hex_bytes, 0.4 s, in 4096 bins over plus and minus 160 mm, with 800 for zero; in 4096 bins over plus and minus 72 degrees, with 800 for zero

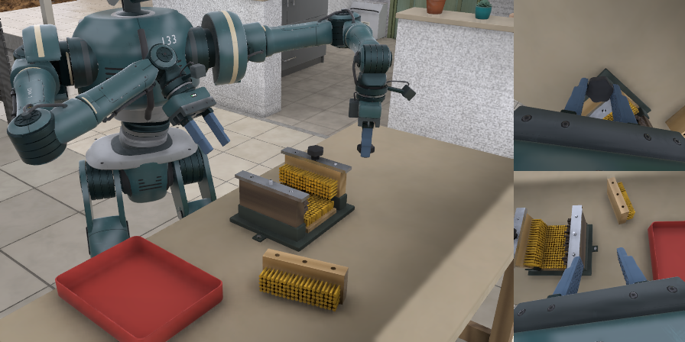R -93 459 1069, 55 73 -40, -49 -9 -86, 54. L 245 520 1173, -1 100 0, -17 0 -99, 36. Base. Camera 674, -1 44 90, 100 1 0

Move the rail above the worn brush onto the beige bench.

8A0533A737AE8048FC815A2366AAF97F980090CC32800800800
